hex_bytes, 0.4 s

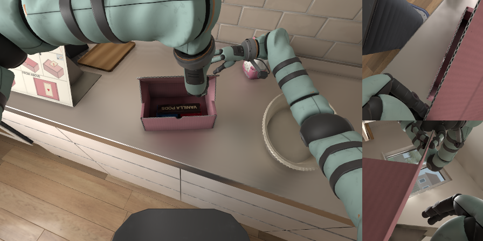R 86 344 445, -72 68 12, -67 -64 -39, 81, tips 13 -9 104, 18 87 105, 3 87 105. L 50 263 306, 35 54 76, 1 -82 58, 0, tips 12 -31 104, 17 -43 106, 3 -43 103. Base. Head 0 49. Camera 488, 0 82 57, 100 0 0

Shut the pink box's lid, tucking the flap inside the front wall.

7F97F3AA879C8DB8150008008008008008008008008008008098007FD800800800FFF7F48088068008008007FF80F7F8800800800800800
